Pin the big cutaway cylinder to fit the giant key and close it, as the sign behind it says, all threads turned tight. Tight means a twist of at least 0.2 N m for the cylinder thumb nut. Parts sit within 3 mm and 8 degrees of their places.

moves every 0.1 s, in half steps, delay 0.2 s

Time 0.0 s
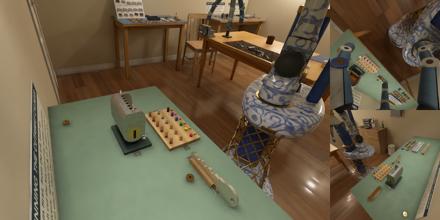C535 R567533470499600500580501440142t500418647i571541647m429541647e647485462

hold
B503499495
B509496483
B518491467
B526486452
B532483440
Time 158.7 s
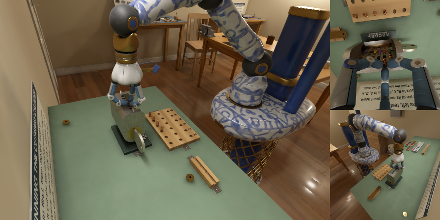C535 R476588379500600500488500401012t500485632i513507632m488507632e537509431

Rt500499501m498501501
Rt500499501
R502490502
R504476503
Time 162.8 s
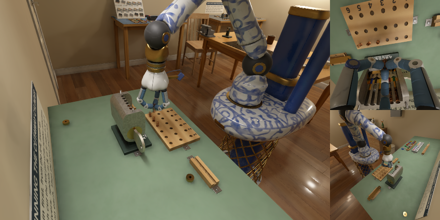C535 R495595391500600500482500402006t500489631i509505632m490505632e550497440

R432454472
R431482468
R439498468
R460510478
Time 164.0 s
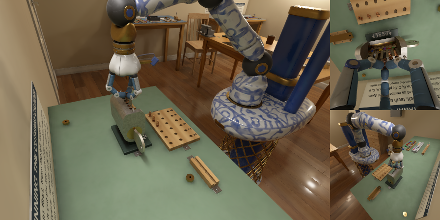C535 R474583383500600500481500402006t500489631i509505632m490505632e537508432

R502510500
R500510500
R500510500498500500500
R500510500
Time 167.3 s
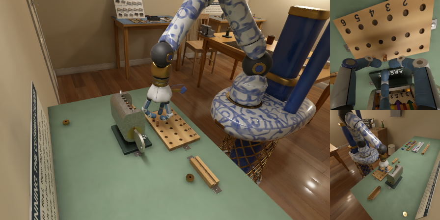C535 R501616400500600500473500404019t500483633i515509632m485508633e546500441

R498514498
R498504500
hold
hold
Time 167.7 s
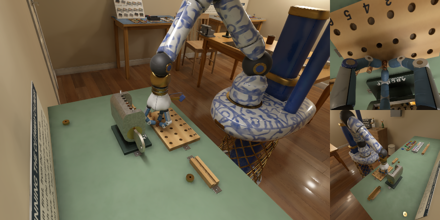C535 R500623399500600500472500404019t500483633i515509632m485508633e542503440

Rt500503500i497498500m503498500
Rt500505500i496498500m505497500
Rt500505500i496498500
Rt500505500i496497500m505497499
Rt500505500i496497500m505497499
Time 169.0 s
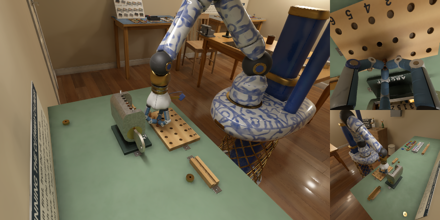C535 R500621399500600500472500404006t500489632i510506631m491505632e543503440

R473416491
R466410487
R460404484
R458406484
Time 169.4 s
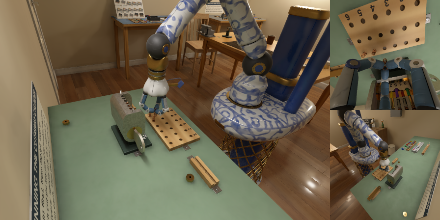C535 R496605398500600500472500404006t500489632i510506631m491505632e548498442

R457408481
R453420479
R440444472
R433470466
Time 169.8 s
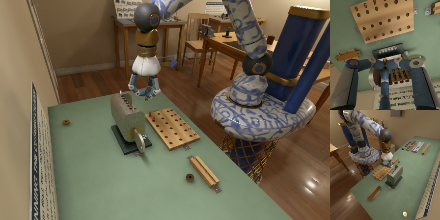C535 R487585394500600500472500404006t500489632i510506631m491505632e550497441

R438492465e446546475
R449506472
R469516484
R487518493
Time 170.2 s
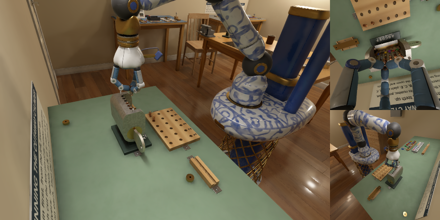C535 R475580388501600500472500404006t500489632i510506631m491505632e541504436

R496510497
hold
hold
hold
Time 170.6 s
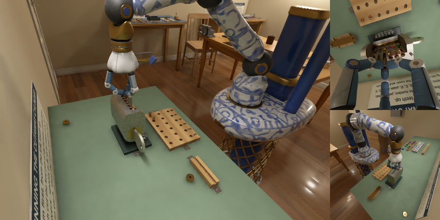C535 R472583386500600500472500404006t500489632i510506631m491505632e537508434

R500500502500498502500
R500502502
R502502502
R502506500
R500508500
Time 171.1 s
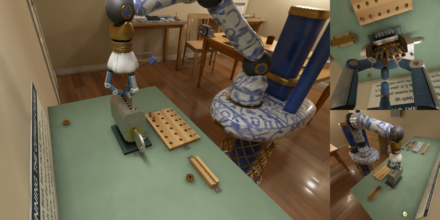C535 R472583386500600500473500404006t500489632i510506631m491505632e537508434

R500510500
R500510500
R500510500
R500510500
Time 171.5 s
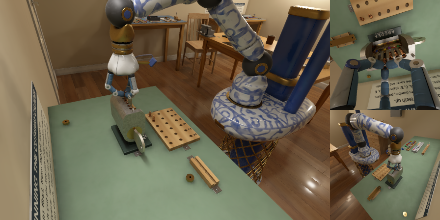C535 R472584387499600500473500404006t500489632i510506631m491505632e537508434

R500510500
R500508500t500505497i493496495m507496495
R500506500t500501499i498499499m502499499
R500504500t500499500i501500500m499500500
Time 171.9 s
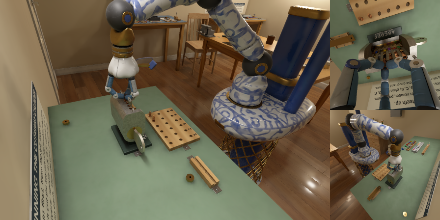C535 R472587386499600500473500404006t500489632i510506631m491505632e537508434

Rt500498500i501501500m499501500
R500502500t500498500i501501500m499501500
Rt500498500i502501500m498501500
Rt500497500i503502500m497502500
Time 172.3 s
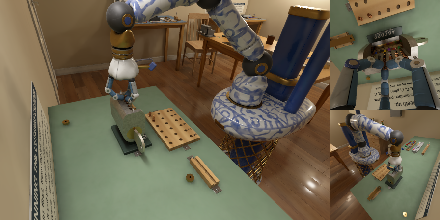C535 R472588386500600500473500404009t500487632i511506632m489506633e536509434

Rm496502500
Rt500498500m497502500
hold
hold
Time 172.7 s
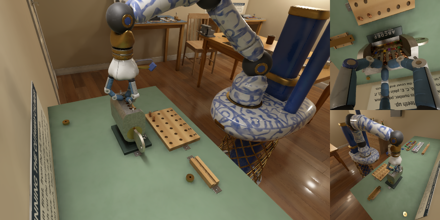C535 R472588386499600500473500404015t500484632i514508632m487507632e536509434

R504486503
R507472504
R522474512t500499501
R540490522
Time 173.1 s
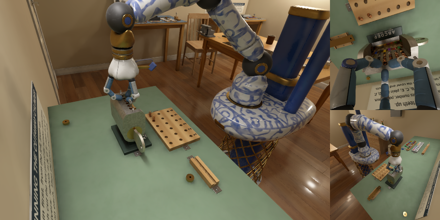C535 R472587387499600500473500404018t500483632i515509632m485508633e537508434

R562508539
R576526550
R569554552e542470535
R553576549
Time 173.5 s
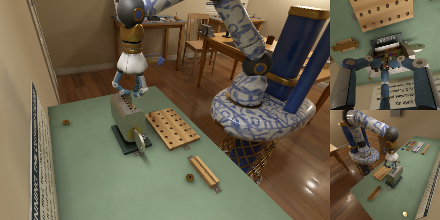C535 R480585391499600500473499404018t500483633i515509632m485509633e544501438

R539588549
R536592546500500498500
R528584536
R517574526
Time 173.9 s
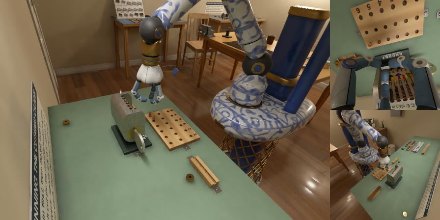C535 R492599402499600500473499404018t500482633i515509632m485509633e550497444

R507564514
R501556504
R498544500
R498532498
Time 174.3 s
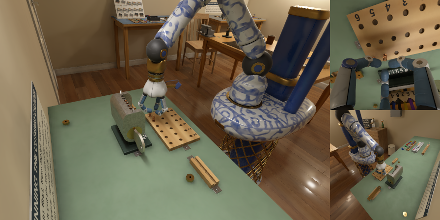C535 R496616408500600500473500404018t500482633i515509632m485509633e546501446

R498516500
hold
R500500500
hold
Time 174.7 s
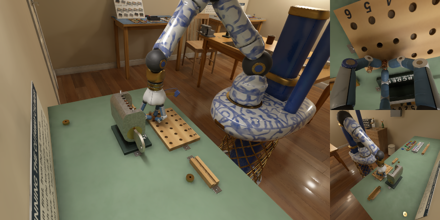C535 R496623407500600500473500404018t500482633i515509632m485509633e542504445

Rt500503500i498499501m502499500
Rt500506500i496498501m504498500
Rm504498500
Rt500505500i495497500m504498500
Rt500505500i495497500m504497500
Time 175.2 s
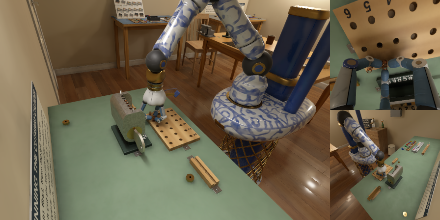C535 R496623407500600500473500404012t500487633i512507633m487507633e542504445

Rt500501499i499499499m501499499
Rt500503497i495497495m505497496
Rt500506495i491495492m509495493
R500496500t500508494i489494491m511494492
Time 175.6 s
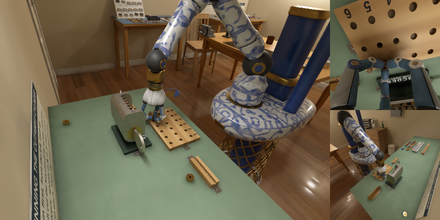C535 R496623407500600500473500404008t500489634i510506634m489506634e542504445

R500484500t500507495m510495493
R498468500i490494493
R495448495
R488432489e523482507
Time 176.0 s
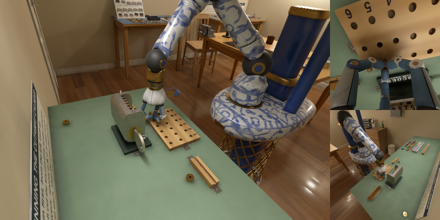C535 R496622407500600500473500404006t500490632i509506632m490506632e543503445

R479418484
R470410478
R467404473
R465404473
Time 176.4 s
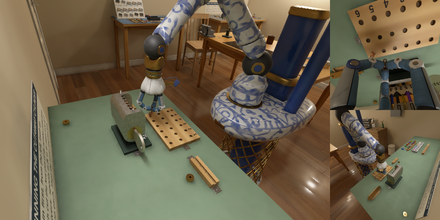C535 R493608405500600500473500404006t500490632i509506632m490506632e548499446

R465410471
R459418468
R446442465
R436468463
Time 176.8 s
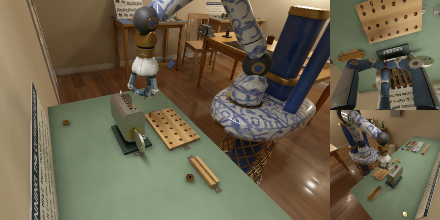C535 R485586399500600500473500404006t500490632i509506632m490506632e549498442

R438490463
R449504470
R467514481
R485518491
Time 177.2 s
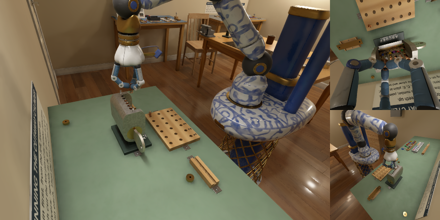C535 R474580392500600500473500404006t500490632i509506632m490506632e541504437

R496514499
hold
hold
hold
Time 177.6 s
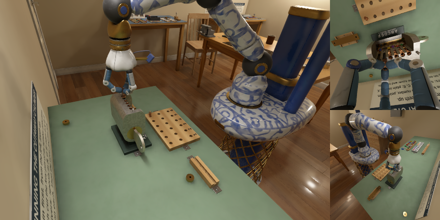C535 R470583390500600500473500404006t500490632i509506632m490506632e537508435

hold
R500504500500502500500
R500508500e495506505
R500510500
R500510500
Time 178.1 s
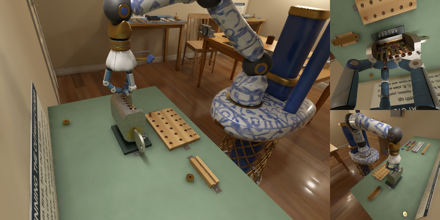C535 R470583390500600500472500404006t500490632i509506632m490506632e537508435

R500508500
R500508500
R500508500
R500510500t500505497i493496495m508496494
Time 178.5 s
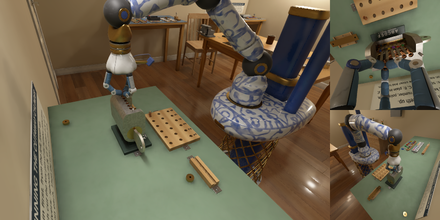C535 R470585390500600500472500404006t500490632i509506632m490506632e536509435

R500508500t500502499i497498498m503498498
R500504500t500499500i501500500m499500500
R500502500t500499500i501501500m499501500
R500502500t500498500i501501500m498501500
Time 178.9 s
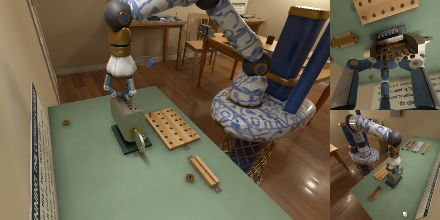C535 R470587390500600500472500404006t500490632i510506632m490506632e536510435

R500502500t500498500i502501500m498501500
Rt500495500i504502500m496502500
Rm497502500
hold
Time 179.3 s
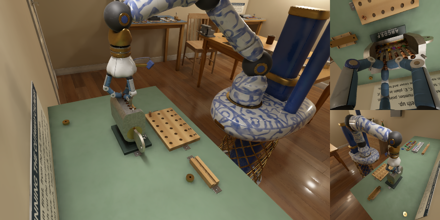C535 R470588390500600500472500404011t500487633i512507633m488507632e536510435

hold
hold
R502484500
R507472504
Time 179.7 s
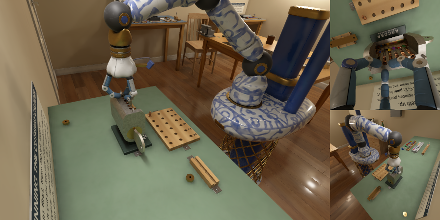C535 R470588390500600500472500404018t500483633i515509633m485509632e536510435

R524474513
R542490525
R561510541
R573528553
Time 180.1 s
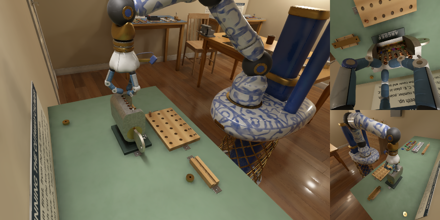C535 R473584392500600500472500404019t500483632i515509633m485509632e538507436

R566554560500502498500
R545574560500504498500
R531588561500504498500e500504531
R525588558500504500500e490510531
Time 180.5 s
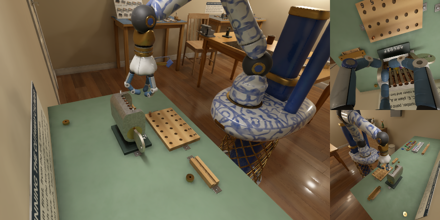C535 R487594404500600500471500404019t500483633i515509633m485509632e550498444

R521582549500504500500
R513574535
R504566519500502500500
R498560508
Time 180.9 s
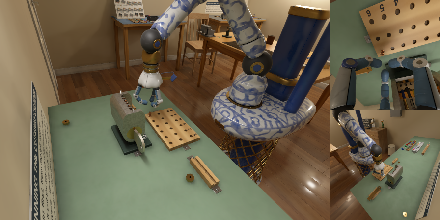C535 R491610414500600500468500405019t500483633i515509633m485509632e548499449

R498546502
R498532498
R500516498
hold
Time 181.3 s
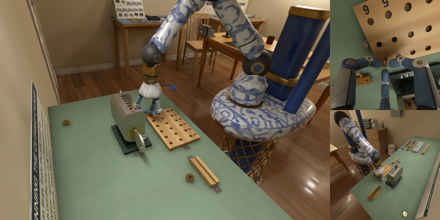C535 R491621415500600500468500405019t500483633i515509633m485509632e542504449

R500500500
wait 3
Rt500505500i496497500m504498500
hold
Rt500505500i495497500m504498500
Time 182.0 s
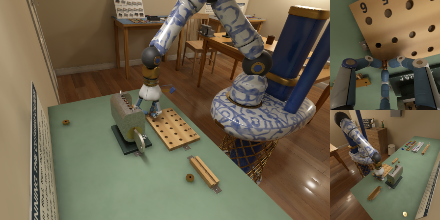C535 R491623415500600500468500405019t500483633i515509633m485509632e541505449

Rt500504500i495498500m504497500
Rt500504500i495498500m504497500
Rt500501499i497499498m502499498
Rt500503496i494496494m506497494
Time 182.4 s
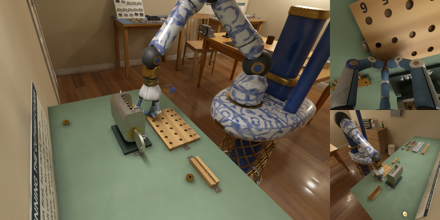C535 R491623415500600500468500405008t500489633i511506633m489507633e541505449

Rt500507494i490494491m510495491
R500492500
R500476500m509495494
R496456497
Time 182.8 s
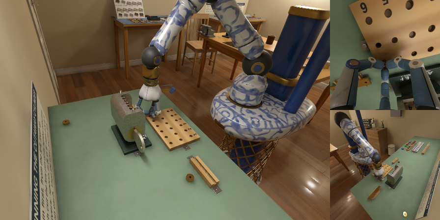C535 R491623415500600500468500405006t500489632i509505632m490506631e541505449

R492438490
R485424481
R479412471
R474406464
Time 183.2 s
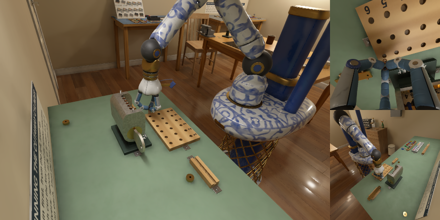C535 R491615414500600500468500405006t500490632i509505632m490506631e545502449

R473404460e509494487
R473410462
R469412461
R459430459
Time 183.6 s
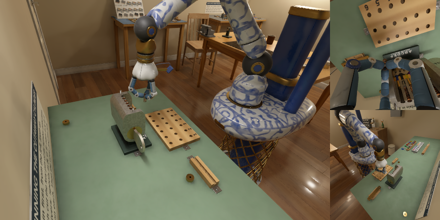C535 R486595407500600500468500405006t500490632i509505632m490506631e549498446

R443454456
R437480459
R440496464
R458510475
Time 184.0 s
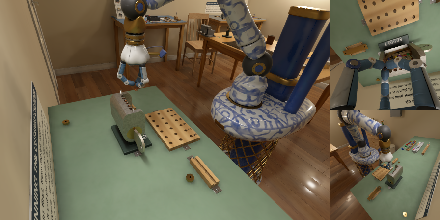C535 R477580399500600500468500405006t500490632i509505632m490506631e545501441

R476518487
R491516496
hold
hold
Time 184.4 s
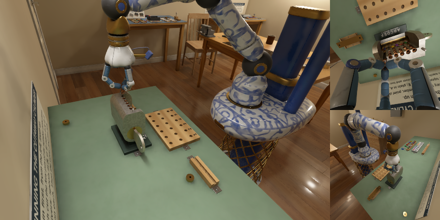C535 R468581394500600500468500405006t500490632i509505632m490506631e536509436

hold
hold
R500502500
R502504500
R502506500
